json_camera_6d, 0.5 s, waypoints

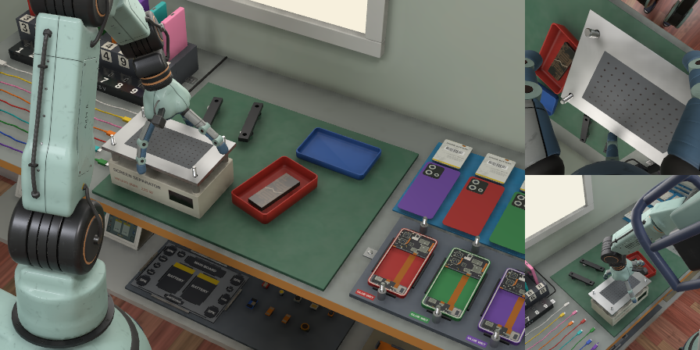R -151 -52 1724, 30 81 50, -81 -7 59, 142, tips 0 -96 138, 83 48 138, -83 48 138. Base. Camera 1222, -2 -75 -66
{"arm": {"position": [-0.151, -0.052, 1.724], "rotation": [-0.514, 0.579, -0.633, -0.806, -0.072, 0.588], "gripper": 0.142, "thumb": [0.000, -0.096, 0.138], "index": [0.083, 0.048, 0.138], "middle": [-0.083, 0.048, 0.138]}, "base": [0.000, 0.000, 0.000]}

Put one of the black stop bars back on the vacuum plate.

{"arm": {"position": [-0.152, -0.079, 1.699], "rotation": [-0.514, 0.581, -0.631, -0.806, -0.073, 0.588], "gripper": 0.142, "thumb": [0.000, -0.096, 0.138], "index": [0.083, 0.048, 0.138], "middle": [-0.083, 0.048, 0.138]}, "base": [0.000, 0.000, 0.000]}
